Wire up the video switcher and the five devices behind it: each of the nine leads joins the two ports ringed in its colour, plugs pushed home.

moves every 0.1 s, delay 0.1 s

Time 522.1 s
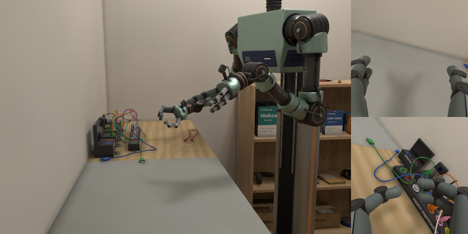C510 R482574670428530437439430537022t500480630i512519631m488519630e580524754 L519536537417541462458500591126t500575645i512426647m488426647e629553587

R511496500524474507500
R510496499524473508500
R511497499524473508500
R511498499523473509500
R511500501522473509500
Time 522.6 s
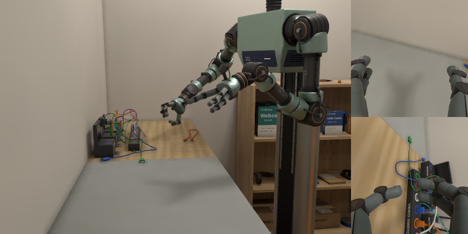C510 R488573670456553428447420473022t500480630i512519631m488519630e560504765 L519536537417541462458500591126t500575645i512426647m488426647e629553588

R512500502522472509500
R514501504522472509500
R515503506522472510500
R515504508520471511500
R515505509519470511500
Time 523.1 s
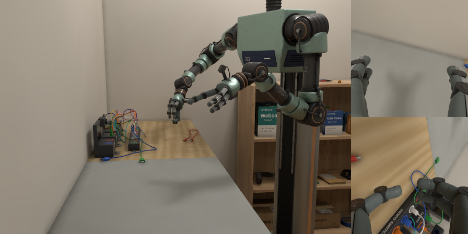C510 R495575672480575437487435425022t500480630i512519631m488519630e549495765 L519536537417541462458500591126t500575645i512426647m488426647e629553588

R515507509518470511500
R514508508517470511500
R513510507516469512500
R513512506516469512500
R512514504516469511500
